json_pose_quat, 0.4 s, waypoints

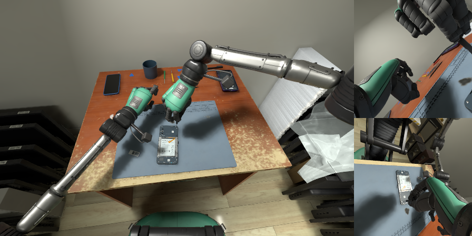R 461 -4 847, 10 4 -99, -75 66 -5, 0, tips 13 38 125, 21 48 122, 4 54 123, -9 33 67, -19 34 62. L 582 94 824, 73 -26 -63, -52 38 -76, 10, tips 17 -29 107, 18 -65 108, 6 -43 74, -10 -40 66, -21 -40 60. Base. Head 0 44. Camera 148 0 1259, 60 0 -80, 0 -100 0
{"right": {"position": [0.461, -0.004, 0.847], "rotation": [0.055, -0.411, 0.910, -0.004], "gripper": 0.000, "thumb": [0.013, 0.038, 0.125], "index": [0.021, 0.048, 0.122], "middle": [0.004, 0.054, 0.123], "ring": [-0.009, 0.033, 0.067], "little": [-0.019, 0.034, 0.062]}, "left": {"position": [0.582, 0.094, 0.824], "rotation": [0.279, -0.450, 0.784, -0.325], "gripper": 0.010, "thumb": [0.017, -0.029, 0.107], "index": [0.018, -0.065, 0.108], "middle": [0.006, -0.043, 0.074], "ring": [-0.010, -0.040, 0.066], "little": [-0.021, -0.040, 0.060]}, "base": [0.000, 0.000, 0.000], "head": [0.003, 0.766]}

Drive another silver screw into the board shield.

{"right": {"position": [0.462, -0.005, 0.848], "rotation": [0.055, -0.395, 0.917, -0.005], "thumb": [0.011, 0.046, 0.122], "index": [0.020, 0.047, 0.122], "middle": [0.005, 0.048, 0.120], "little": [-0.018, 0.034, 0.063]}, "left": {"position": [0.583, 0.095, 0.825], "thumb": [0.017, -0.028, 0.107], "ring": [-0.010, -0.040, 0.065], "little": [-0.022, -0.039, 0.059]}, "head": [0.004, 0.766]}
